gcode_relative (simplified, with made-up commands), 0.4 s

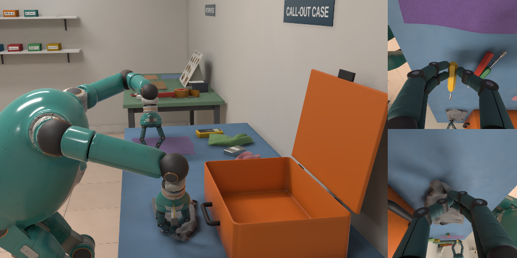R 434 -528 840, 0 43 -90, -100 -1 0, 0, tips 0 -5 145, 12 0 146, -12 4 146. L 413 118 859, 1 -27 -96, 100 -1 1, 12, tips 0 15 145, 12 -14 147, -12 -13 147. Base. Camera 346 -1591 1419, 13 95 -27, 99 -14 -1

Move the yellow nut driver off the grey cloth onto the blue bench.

T2 G91 G1 X-9.9 Y23.8 Z-14.5 A-0.6 B0.4 C1.1 S0.0
